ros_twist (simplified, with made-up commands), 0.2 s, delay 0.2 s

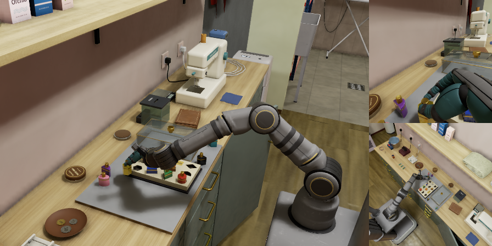R 689 75 95, 74 17 -65, 22 -97 0, 3, tips 13 28 104, 14 49 106, 5 38 54. Base. Camera 159 1012 845, 29 -83 -48, -93 -36 6

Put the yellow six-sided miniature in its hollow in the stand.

twist: {linear: {x: -0.018, y: -0.063, z: -0.006}, angular: {x: -0.04, y: -0.03, z: -0.31}}
gripper: {position: 0.000}
thumb: {thumb_x: 0.000, thumb_y: 0.000, thumb_z: 0.000}
index: {index_x: 0.000, index_y: 0.000, index_z: 0.000}
middle: {middle_x: 0.000, middle_y: 0.000, middle_z: 0.000}
cmd_vel: {linear: {x: 0.000, y: 0.000}, angular: {z: 0.00}}
